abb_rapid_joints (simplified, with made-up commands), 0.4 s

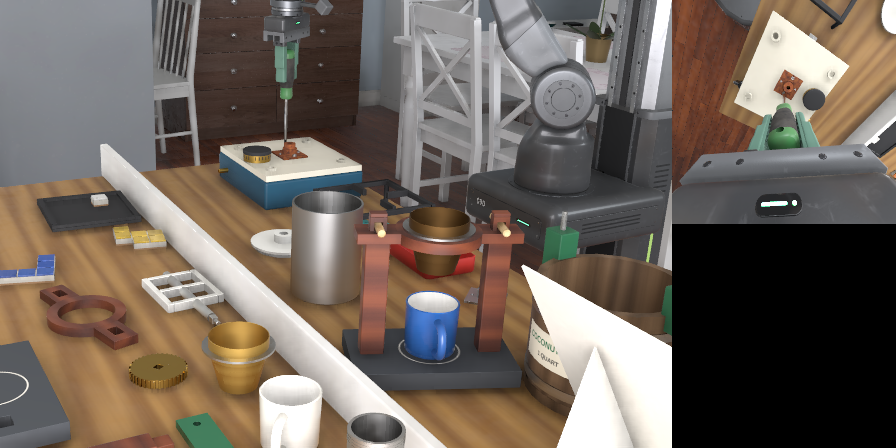R joints 39 38 71 0 71 16, 443 -399 1016, 0 0 -100, 82 57 0, 33. Torso joints 453. Base. Camera 1314 1323 1403, -47 -81 -34, -87 49 4
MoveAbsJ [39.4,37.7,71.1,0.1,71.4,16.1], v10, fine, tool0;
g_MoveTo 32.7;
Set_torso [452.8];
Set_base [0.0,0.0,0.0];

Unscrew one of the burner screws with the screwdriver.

MoveAbsJ [39.6,37.7,71.1,0.3,71.3,70.2], v10, fine, tool0;
g_MoveTo 23.0;
